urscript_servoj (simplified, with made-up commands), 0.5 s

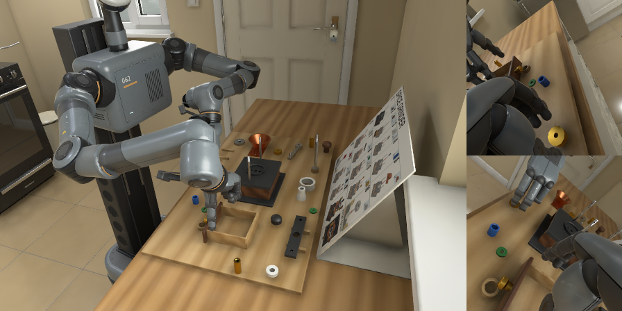R joints 55 51 -26 71 101 -102 -73, 614 -271 77, 0 1 -100, -20 98 1, 96, tips 17 -11 123, 29 103 124, 6 105 125, -13 41 66. L joints 63 39 -66 123 53 -66 36, 451 -106 47, 0 0 -100, -50 87 0, 38, tips 17 -19 124, 26 -74 125, 6 -74 125, -13 -40 67. Torso joints 583. Base. Camera 1003 -778 610, -48 71 -52, 85 53 -7
right: servoj([0.9595, 0.8932, -0.4601, 1.2400, 1.7712, -1.7804, -1.2827])
right: rq_move(0)
right: set_thumb([0.017, -0.011, 0.123])
right: set_index([0.029, 0.103, 0.124])
right: set_middle([0.006, 0.105, 0.125])
right: set_ring([-0.013, 0.041, 0.066])
left: servoj([1.0924, 0.6755, -1.1522, 2.1476, 0.9219, -1.1541, 0.6244])
left: rq_move(153)
left: set_thumb([0.017, -0.019, 0.124])
left: set_index([0.026, -0.074, 0.125])
left: set_middle([0.006, -0.074, 0.125])
left: set_ring([-0.013, -0.040, 0.067])
set_torso([0.583])
set_base([0.000, 0.000, 0.0000])

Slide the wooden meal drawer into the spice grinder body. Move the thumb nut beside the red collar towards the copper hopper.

right: servoj([0.9699, 0.8826, -0.4699, 1.2177, 1.7569, -1.7830, -1.3017])
right: set_thumb([0.017, -0.013, 0.122])
right: set_index([0.029, 0.106, 0.123])
right: set_middle([0.006, 0.107, 0.125])
left: servoj([1.0942, 0.6780, -1.1584, 2.1504, 0.9182, -1.1498, 0.6300])
left: rq_move(154)
left: set_ring([-0.013, -0.040, 0.066])
set_base([0.000, 0.000, -0.0001])
